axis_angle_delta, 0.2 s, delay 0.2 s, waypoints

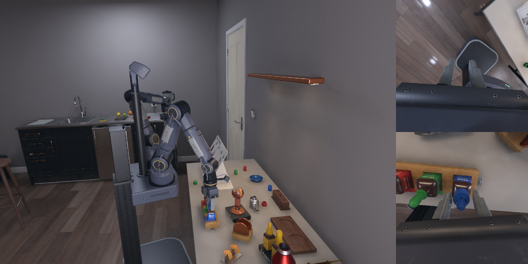R 245 -471 109, 0 0 -100, -9 -100 0, 39. L 240 410 329, 1 0 -100, 50 -87 0, 25. Base. Camera -182 -1501 808, 33 91 -26, 94 -35 -4

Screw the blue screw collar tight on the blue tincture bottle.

right position: 0.0 0.1 0.0; rotation: 0.00 0.03 -1.00 0.2
left position: 0.0 0.0 0.0; rotation: 0.26 0.50 -0.82 0.7
base: 0.0 0.0 0.0
